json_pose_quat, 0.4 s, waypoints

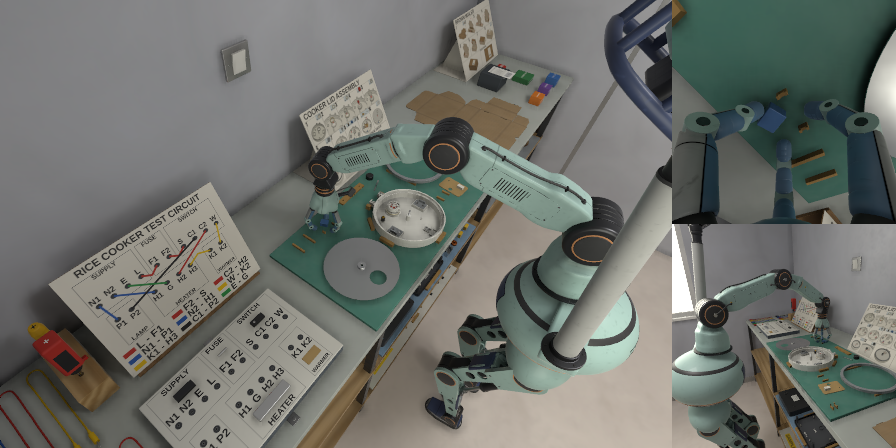R 622 160 29, -1 0 -100, -49 87 0, 48, tips 0 -32 147, 28 16 147, -28 16 147. Base. Camera 98 824 967, 39 -55 -74, -79 -62 4
{"arm": {"position": [0.622, 0.160, 0.029], "rotation": [0.006, 0.254, -0.967, 0.001], "gripper": 0.048, "thumb": [0.000, -0.032, 0.147], "index": [0.028, 0.016, 0.147], "middle": [-0.028, 0.016, 0.147]}, "base": [0.000, 0.000, 0.000]}

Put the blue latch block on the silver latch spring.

{"arm": {"position": [0.623, 0.158, 0.029], "gripper": 0.040, "thumb": [0.000, -0.028, 0.146], "index": [0.023, 0.013, 0.146], "middle": [-0.023, 0.013, 0.146]}}
